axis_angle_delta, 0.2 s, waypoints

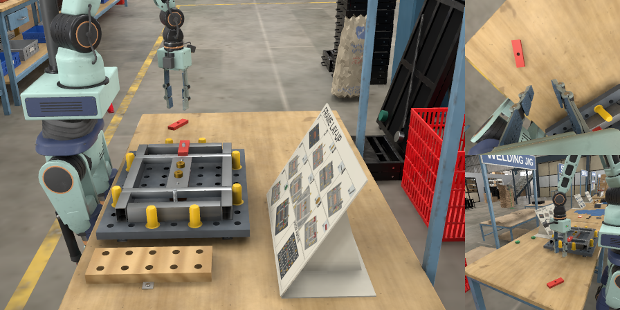R 284 179 949, 0 -1 -100, 92 -39 1, 48. Base. Camera 465 -1492 1523, 0 91 -42, 100 -1 -2

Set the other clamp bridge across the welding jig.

position: -0.7 6.0 -1.6; rotation: 0.12 0.01 -0.99 4.8
base: 0.0 0.0 0.0
